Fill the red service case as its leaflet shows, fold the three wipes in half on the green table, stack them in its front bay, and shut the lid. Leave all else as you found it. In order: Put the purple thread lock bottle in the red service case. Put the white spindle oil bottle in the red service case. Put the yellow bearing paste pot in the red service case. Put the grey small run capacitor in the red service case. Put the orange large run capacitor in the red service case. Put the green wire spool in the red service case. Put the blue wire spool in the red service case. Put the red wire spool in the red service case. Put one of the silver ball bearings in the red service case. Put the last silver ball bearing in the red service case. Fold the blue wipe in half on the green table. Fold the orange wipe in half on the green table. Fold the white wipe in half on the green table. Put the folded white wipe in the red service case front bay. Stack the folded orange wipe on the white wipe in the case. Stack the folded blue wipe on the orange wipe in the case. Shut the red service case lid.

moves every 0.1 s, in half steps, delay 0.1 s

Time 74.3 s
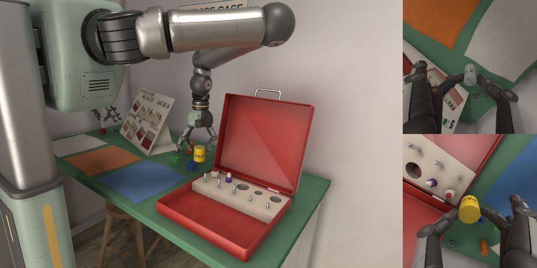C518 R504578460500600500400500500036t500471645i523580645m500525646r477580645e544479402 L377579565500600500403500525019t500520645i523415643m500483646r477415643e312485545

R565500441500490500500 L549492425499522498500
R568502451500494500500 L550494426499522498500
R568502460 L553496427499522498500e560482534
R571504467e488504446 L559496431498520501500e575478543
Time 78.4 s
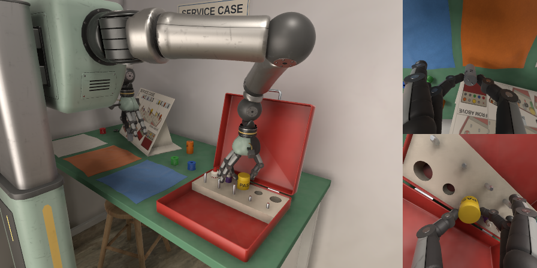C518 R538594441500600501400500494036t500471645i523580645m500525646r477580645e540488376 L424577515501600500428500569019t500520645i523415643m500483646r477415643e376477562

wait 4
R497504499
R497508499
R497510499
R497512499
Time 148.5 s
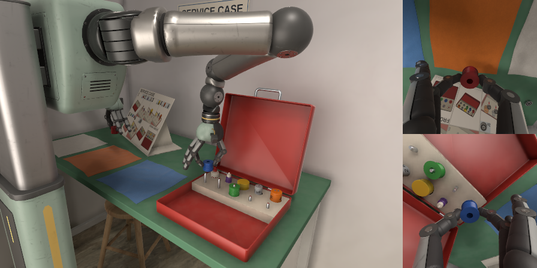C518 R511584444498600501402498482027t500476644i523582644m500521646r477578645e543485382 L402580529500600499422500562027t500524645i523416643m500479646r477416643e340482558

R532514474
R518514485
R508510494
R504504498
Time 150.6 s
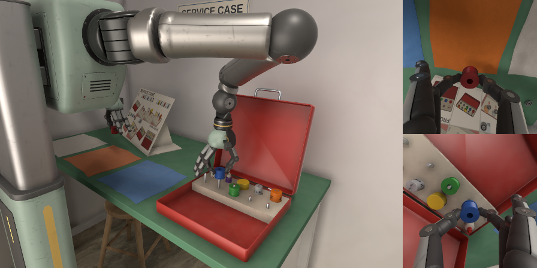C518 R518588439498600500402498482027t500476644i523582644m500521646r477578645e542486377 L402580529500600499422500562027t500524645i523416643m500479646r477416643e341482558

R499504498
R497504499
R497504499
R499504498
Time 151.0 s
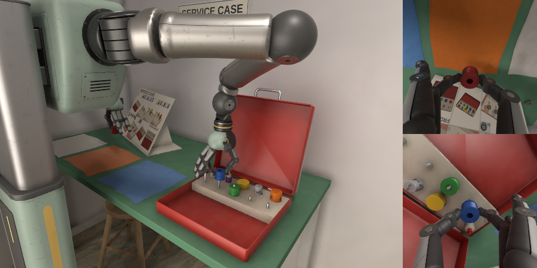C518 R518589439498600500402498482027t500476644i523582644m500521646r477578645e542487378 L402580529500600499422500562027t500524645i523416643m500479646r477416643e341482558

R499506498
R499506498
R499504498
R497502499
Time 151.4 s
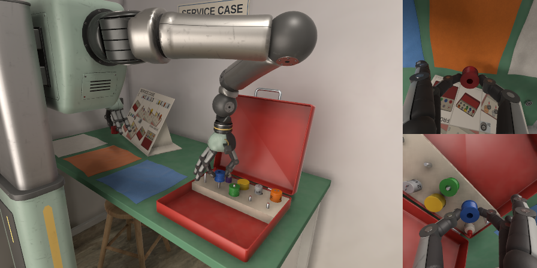C518 R518591439498600499402498482027t500476644i523582644m500521646r477578645e542487378 L402580529500600499422500562027t500524645i523416643m500479646r477416643e341482558

hold
hold
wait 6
R499506498
R499512498
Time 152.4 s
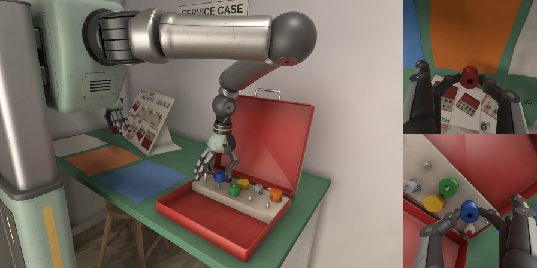C518 R518591439498600500402498482027t500476644i523582644m500521646r477578645e542487378 L402580529500600499422500562027t500524645i523416643m500479646r477416643e341482558

R499516498
R499516498
R497516499
R497514499
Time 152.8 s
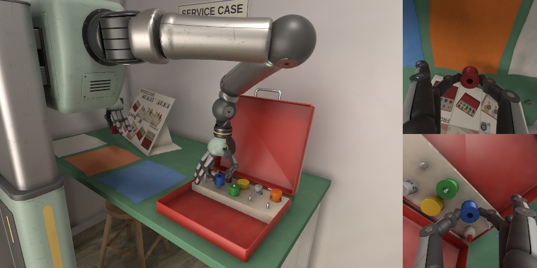C518 R518595439498600499402498482027t500476644i523582644m500521646r477578645e542489379 L402580530500600499422500562027t500524645i523416643m500479646r477416643e341482558

R499512498
R499510498
hold
hold
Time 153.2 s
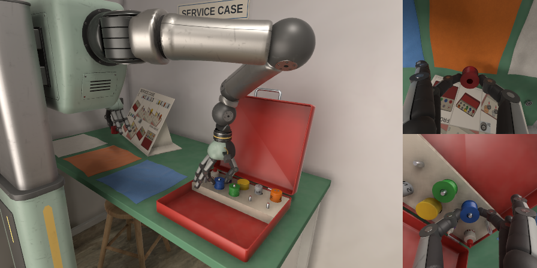C518 R518598439498600499402498482027t500476644i523582644m500521646r477578645e542490380 L402580530500600499422500562027t500524645i523416643m500479646r477416643e341482558

hold
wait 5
R497500499t500504499m500493498
Rt500501500m500499500
Rt500499500m500501500
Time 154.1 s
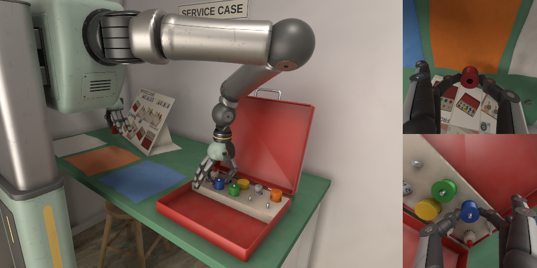C518 R517598439498600500402498482028t500476645i523582644m500522646r477578645e542490380 L402580529500600499422500562027t500524645i523416643m500479646r477416643e341482558

R500498500
Rt500499500m500501500
Rt500499500
Rt500495500m500504500
Rt500493500i500510494m500506500r500512494
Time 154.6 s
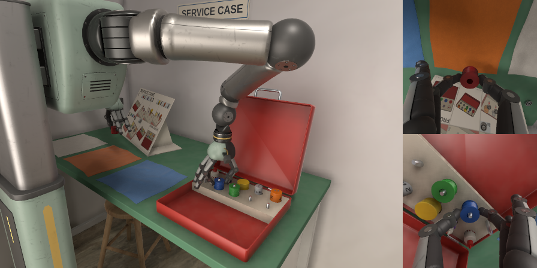C518 R518598439498600500402498482032t500474645i523582644m500524647r477578645e542490380 L402580530500600499422500562027t500524645i523416643m500479646r477416643e341482558

Rt500495500i500515490r500515491
Ri500514490r500514492
Ri500511491r500510493
Ri500507494m500501500r500510492
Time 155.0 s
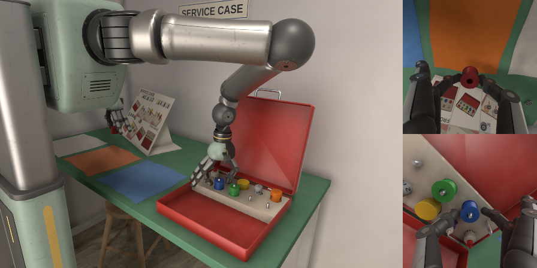C518 R518598439498600500402498482043t500469645i523596635m500529647r477593637e542490380 L402580529500600499422500562027t500524645i523416643m500479646r477416643e341482558

Ri500505496r500508494
hold
Ri500502499
Rr500501499
Rr500502498
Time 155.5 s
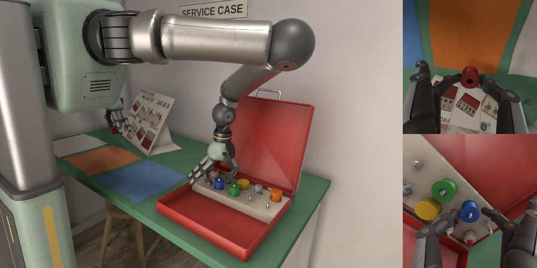C518 R518598439498600500402498482043t500469645i523603629m500530647r477601631e542490380 L402580529500600499422500562027t500524645i523416643m500479646r477416643e341482558

R499496498 L505498496
R499488498 L514500487502504499500
R497478499i500502498 L529500476502512499500
R497468499 L545500464500518500500
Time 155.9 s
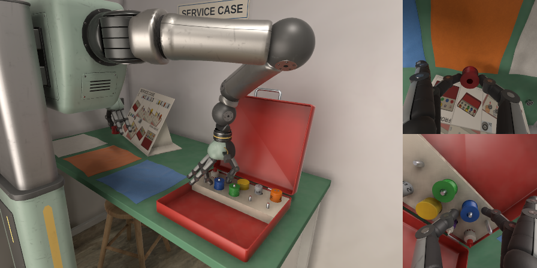C518 R518597439498600500402498482043t500469645i523601631m500530647r477601631e542490380 L404580528500600500423500563027t500524645i523416643m500479646r477416643e343482559

R499462498 L556502455500520500500
R502456499 L563502449500522500500e610498509
R503454501502504499500t500497500m500503500 L563502449500522500500e611492502
R504456505501510497500 L563502449500522500500
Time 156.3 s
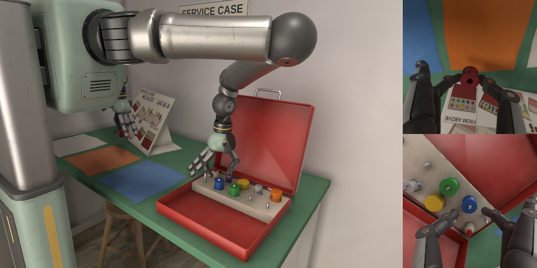C518 R518589439498600500402498482043t500469645i523601631m500530647r477601631e542487377 L416581519500600500433500574027t500524645i523416643m500479646r477416643e364481562

R504460505501514497500t500497500 L563502449500524500500
R502472504499510498500 L563502451499524498500
R502482504499506498500 L563502451499524498500e599482470
L563502449499524498500e598472464
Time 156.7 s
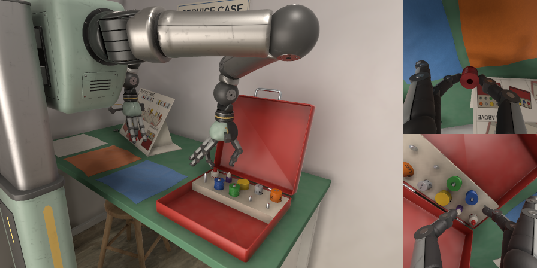C518 R519581440500600500401500490049t500466645i523601631m500532647r477601631e541484376 L432582507500600500449500586027t500524645i523416643m500479646r477416643e393480557

L562500452502522499500
L562500452502522499500
L550502460499518498500
L535502471499514498500
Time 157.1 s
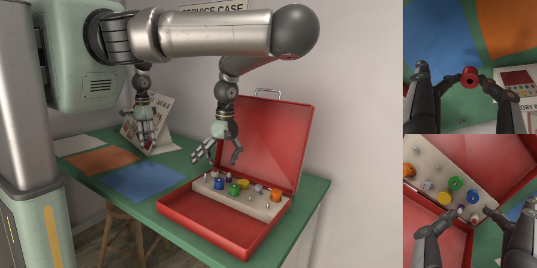C518 R520580440500600500400500491049t500466645i523601631m500533647r477601631e541484376 L445582497500600501463499593027t500524645i523416643m500479646r477416643e408478551

L518500483499508498500
L506498493
L499498498
hold
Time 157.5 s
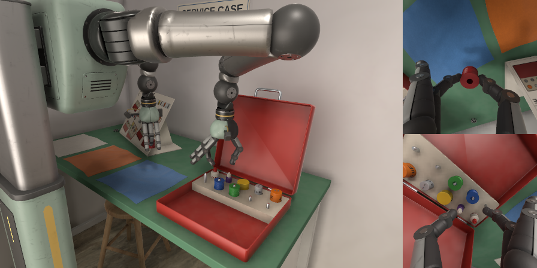C518 R520580441500600500400500491049t500466645i523601631m500533647r477601631e541484376 L450583493500600501469500595027t500524645i523416643m500479646r477416643e413479547

hold
B500497500
B500489500
B500476500
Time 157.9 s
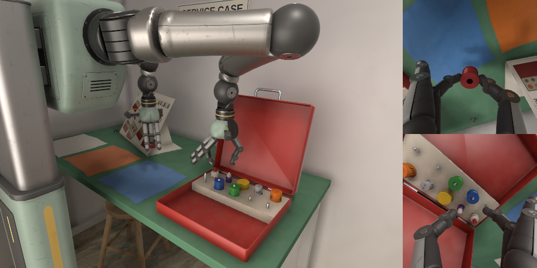C518 R520580440501600500400501491049t500466645i523601631m500533647r477601631e543484375 L451583492501600500469500595027t500524645i523416643m500479646r477416643e415479546

B500463500
B500453500
B500447500
L501498497501502502500 B500446500
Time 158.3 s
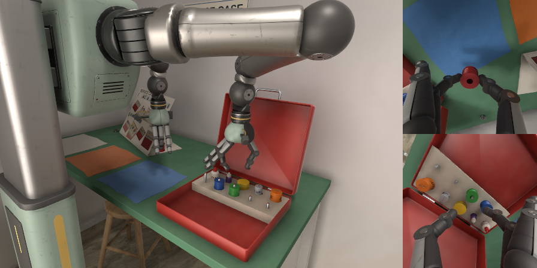C518 R533580429500600500400500491049t500466645i523601631m500533647r477601631e553484366 L464583482501600500469500595027t500524645i523416643m500479646r477416643e425479538

B500449500
B500456500
B500465500
B500476500
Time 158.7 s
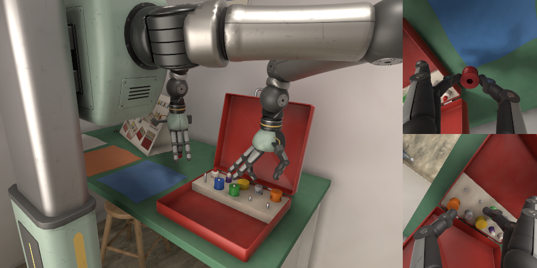C518 R552581414500600501400500491049t500466645i523601631m500533647r477601631e573484350 L483583467500600501470499595027t500524645i523416643m500479646r477416643e445479522

B500489500
hold
hold
L504498494500504500500 B500500500
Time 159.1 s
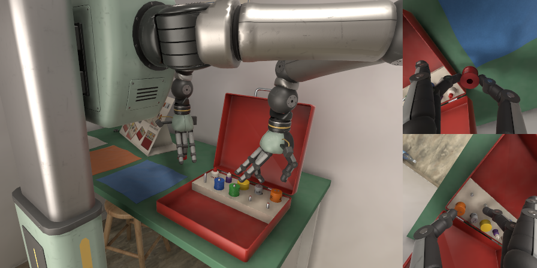C518 R554580413500600500400500491049t500466645i523601631m500533647r477601631e576484349 L485583465500600500470500595027t500524645i523416643m500479646r477416643e447479520

L519500480500510500500
L536500468499518498500
L546500461497524499500
L548502460497526499500
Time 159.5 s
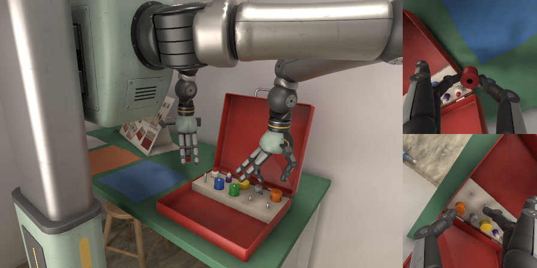C518 R554580413500600500400500491049t500466645i523601631m500533647r477601631e576484348 L492583459500600499482501598027t500524645i523416643m500479646r477416643e454480515

L547502459499528498500
L544504462499528498500
L540508466497524499500
L530512473497514499500e524506476
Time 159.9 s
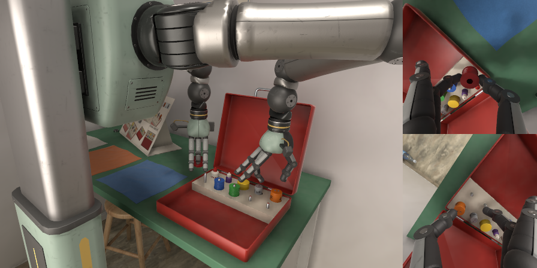C518 R554580413500600500400500490049t500466645i523601631m500533647r477601631e576484348 L502584451500600498503502600027t500524645i523416643m500479646r477416643e463482507

L519516483499504498500e519506480
L507512492
L503508497
L499506498
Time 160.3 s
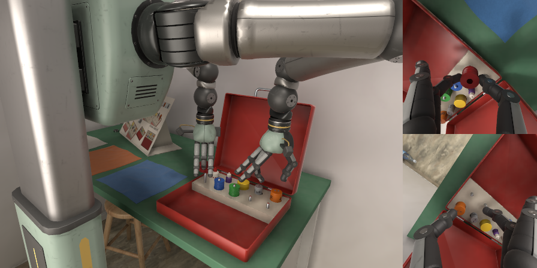C518 R554580413500600500400500491049t500466645i523601631m500533647r477601631e576484349 L505587449501600498504502600027t500524645i523416643m500479646r477416643e466482504

hold
hold
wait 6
L500498500
L502498499
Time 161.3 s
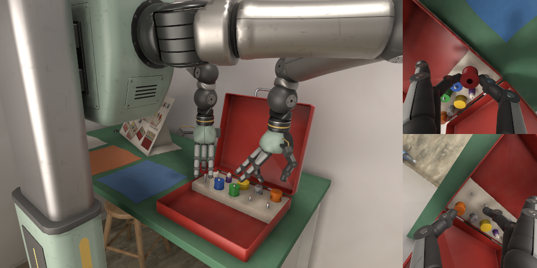C518 R554580413500600500400500491049t500466645i523601631m500533647r477601631e576484349 L505588449501600498504502600027t500524645i523416643m500479646r477416643e466483504

L504500498
L504500498
hold
hold
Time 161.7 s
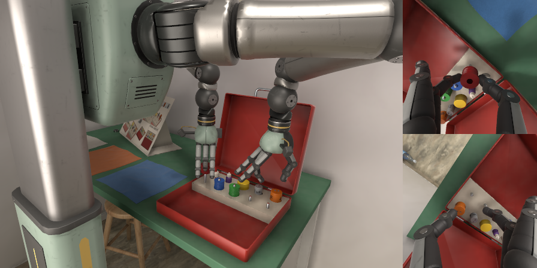C518 R554580413500600500400500491049t500466645i523601631m500533647r477601631e576484349 L507588448501600498504502600027t500524645i523416643m500479646r477416643e467483503

hold
L497500499
L497502499
L497504499
L496504502
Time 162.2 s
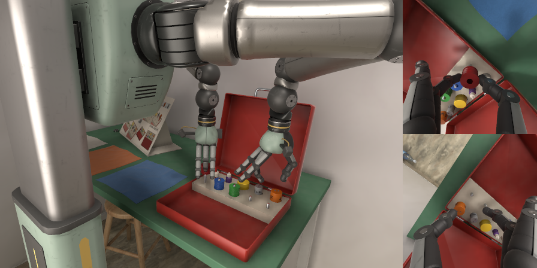C518 R554580413500600500400500491049t500466645i523601631m500533647r477601631e576484349 L507589448501600498504502600027t500524645i523416643m500479646r477416643e467484503

L496504502
L497504499
L497506499
L498506501
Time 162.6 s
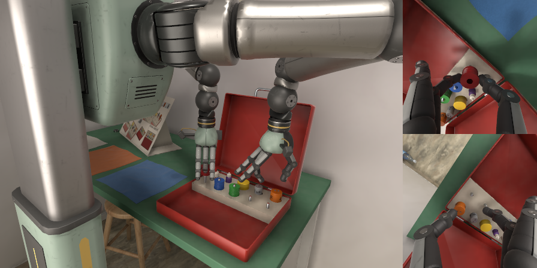C518 R554580413500600500400500491049t500466645i523601631m500533647r477601631e576484349 L507590448501600498504502600027t500524645i523416643m500479646r477416643e467484503

L498504501
L497504499
hold
hold
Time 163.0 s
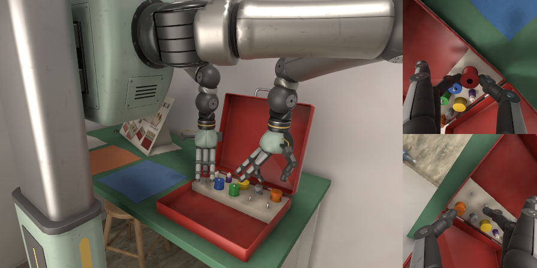C518 R554580413500600500400500491049t500466645i523601631m500533647r477601631e576484349 L507591449501600498504502600027t500524645i523416643m500479646r477416643e467485503

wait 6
L497504499
L497512499
L497516499
L496518500
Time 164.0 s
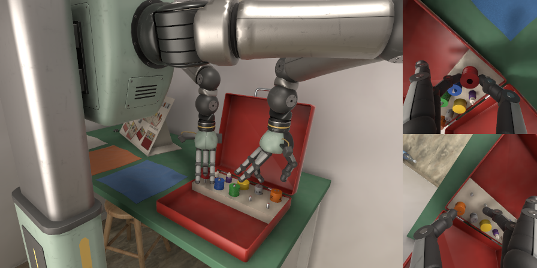C518 R554580413500600500400500491049t500466645i523601631m500533647r477601631e576484349 L507593448501600498504502600027t500524645i523416643m500479646r477416643e468487503

L498516501
L498514501
L497512499
L497510499
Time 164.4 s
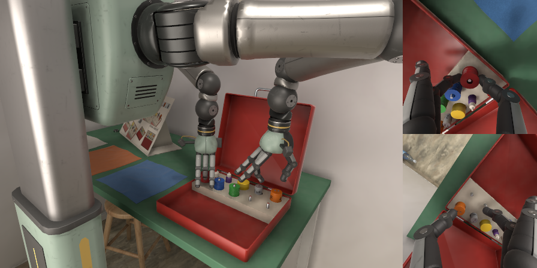C518 R554580413500600500400500491049t500466645i523601631m500533647r477601631e576484349 L507597449501600498504502600027t500524645i523416643m500479646r477416643e468490502

L497506499
hold
hold
hold
hold
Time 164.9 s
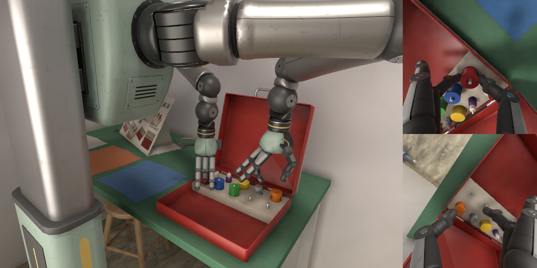C518 R554580413500600500400500491049t500466645i523601631m500533647r477601631e576484349 L507598448501600498504502600027t500524645i523416643m500479646r477416643e468490502

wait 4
Lt500496499i500498499m500506498r500498499
Lt500499500i500499500m500501500r500499500
Lt500501500m500499500
hold
Lt500501500i500501500m500499500r500501500
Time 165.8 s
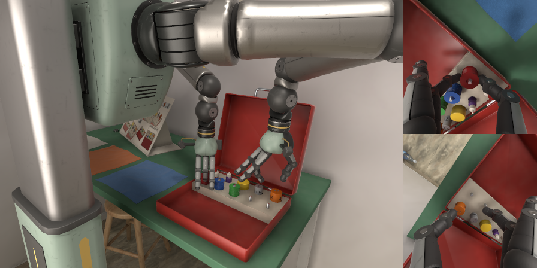C518 R554580413500600500400500491049t500466645i523601631m500533647r477601631e576484349 L507598448501600498504502600030t500525645i523415643m500477646r477415643e468490502

Lt500501500i500501501r500501501
Lt500505500i500498499m500496500r500498499
Lt500507500i500489493m500494500r500489493
hold
Lt500503500i500488491r500488491
Li500492493r500492493
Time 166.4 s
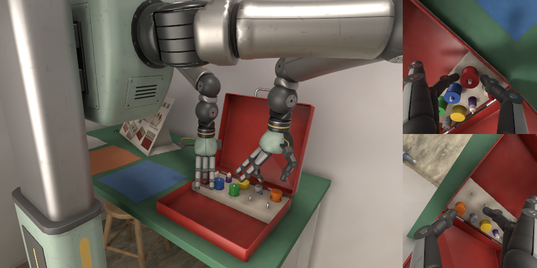C518 R554580413500600500400500491049t500466645i523601631m500533647r477601631e576484349 L507598448501600498504502600042t500531645i523407637m500471646r477407637e468490502

Li500493494r500493494
hold
hold
L497490499
L497480499i500496496r500496496
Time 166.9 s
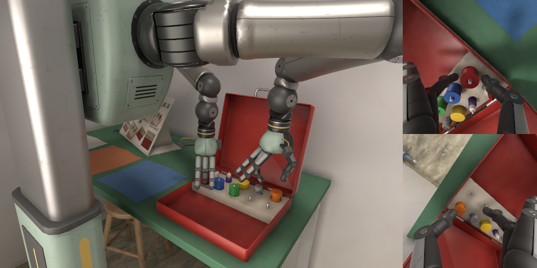C518 R554580413500600500400500491049t500466645i523601631m500533647r477601631e576484349 L507598448501600498504502600043t500531645i523401632m500470646r477401632e468490502

L498468501
L496458500
L490458507500496500500i500498498r500498498
L480462514500492500500t500502500m500498500
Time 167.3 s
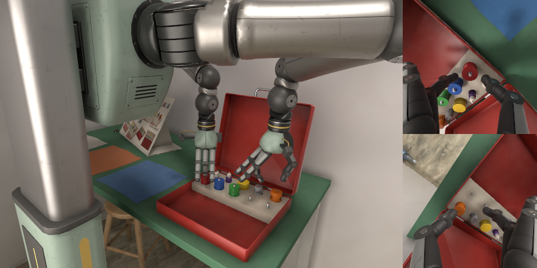C518 R554580413500600500400500491049t500466645i523601631m500533647r477601631e576484349 L506591449501600498504502600043t500531645i523401632m500470646r477401632e467486503

L466470527501482502500t500504500m500496500
L451480538503472501500m500496500e464484536
L443486544503468501500i500497498r500497498e456486542
L441488545501468502500e451492542
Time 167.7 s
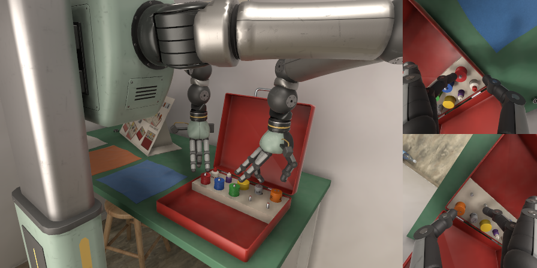C518 R554581413500600500400500490049t500466645i523601631m500533647r477601631e576484348 L498585455501600499488501599049t500534645i523402633m500467646r477402633e461482509

L441488544501468502500i500496496r500496496
L445490543503470501500i500497497r500497497
L458490533503476501500
L472494520501484502500
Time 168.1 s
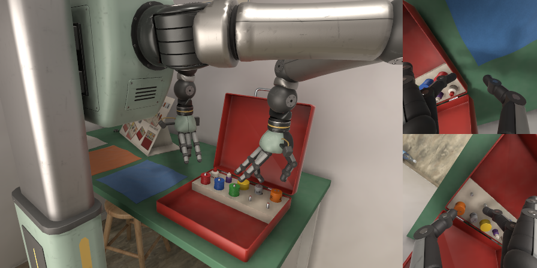C518 R554580413500600500400500490049t500466645i523601631m500533647r477601631e576484348 L487583465500600500465500594050t500535645i523398630m500466646r477398630e450481519

L484496509
hold
hold
hold
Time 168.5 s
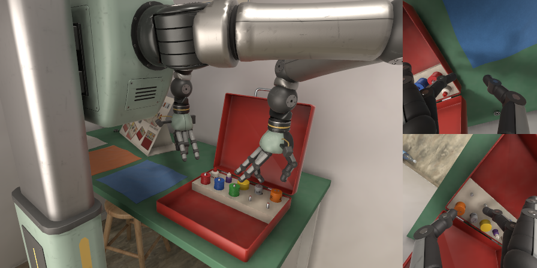C518 R554580413500600500400500491049t500466645i523601631m500533647r477601631e576484348 L484582467499600500461500592051t500535645i523398629m500466646r477398629e446480521

B500503500
B500513500
B500528500
B500542500
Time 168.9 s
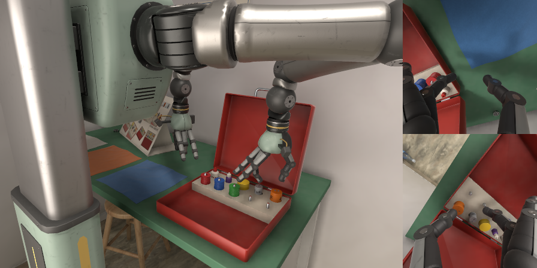C518 R552581414500600501400500491049t500466645i523601631m500533647r477601631e574484350 L482582468499600501461499592051t500535645i523398629m500466646r477398629e444480522

B500552500
B500557500
B500557500
B500554500
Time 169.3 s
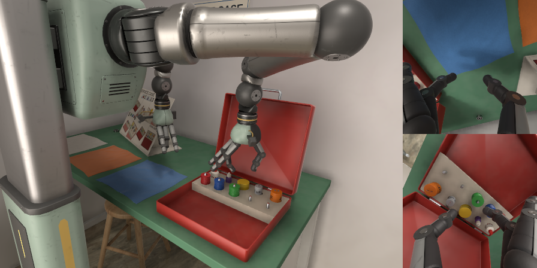C518 R530580432501600500400501490049t500466645i523601631m500533647r477601631e552484367 L460582486500600500461500592051t500535645i523398629m500466646r477398629e422480540

B500546500
B500534500
B500520500
hold
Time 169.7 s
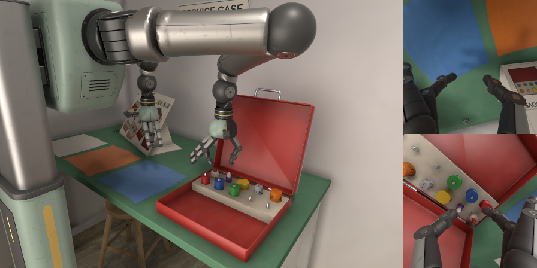C518 R518580442501600500400501491049t500466645i523601631m500533647r477601631e541484376 L448582496500600500461500592051t500535645i523398629m500466646r477398629e412480549

hold
hold
hold
hold
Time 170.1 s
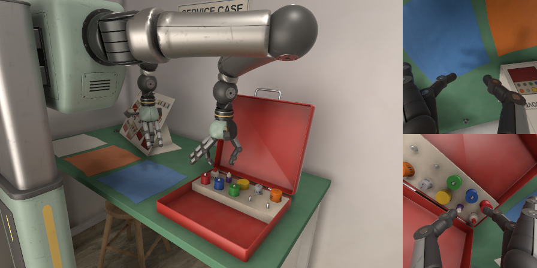C518 R519581441500600500400500491049t500466645i523601631m500533647r477601631e540484377 L449582495499600500461499592051t500535645i523398629m500466646r477398629e411480550

hold
hold
hold
hold
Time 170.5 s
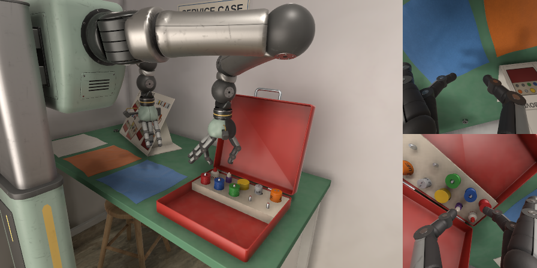C518 R518580442500600500400500490049t500466645i523601631m500533647r477601631e540484377 L448582496499600500461500592051t500535645i523398629m500466646r477398629e410480550

hold
Rt500501500m500499500 L481498511t500499500
L463498526500502500500t500496499i500501501m500506499r500501501
L445500543500504500500t500499500i500499500m500501500r500499500
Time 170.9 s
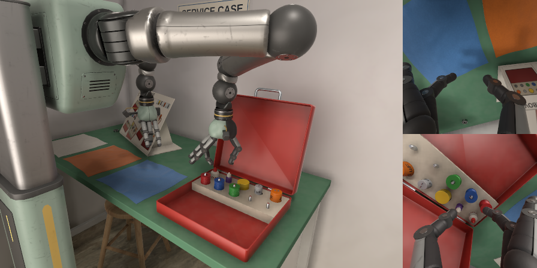C518 R518580441500600500400500491049t500466645i523601631m500532647r477601631e540484377 L446582497499600500461499592050t500535645i523398629m500466646r477398629e409480550

L430500554499504498500t500497500i500500501m500504500r500500501
L421500558499504498500t500501500i500500499m500499500r500500499
R495498502 L419498559500504500500i500501500m500499500r500501500e394488533
R485498511 L419498559501504502500t500501500i500499499r500499499
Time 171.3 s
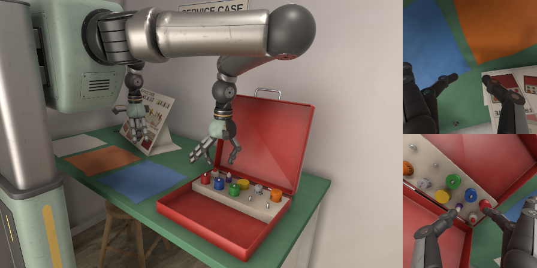C518 R518580442500600500400500491048t500466645i523601631m500532647r477601631e540484377 L431582509500600500464500593046t500533645i523399630m500469646r477399630e391480559

R473500523 L422500560501504502500
R453500541 L420502561500504500500
R435500556 L420500561500504500500
R427500562 L420500561500504500500
